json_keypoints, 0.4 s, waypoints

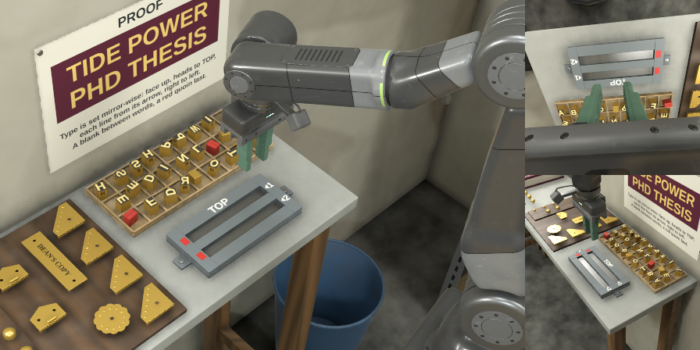R 492 49 177, 0 0 -100, 16 99 0, 27. Camera -40 883 1149, 37 -60 -71, -80 -59 8
{"arm": {"points": [491.9, 48.7, 296.7, 488.6, 25.4, 176.7, 496.3, 72.0, 176.7]}}

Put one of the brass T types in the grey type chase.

{"arm": {"points": [506.4, 45.8, 296.1, 503.0, 22.6, 176.1, 510.7, 69.2, 176.1]}}
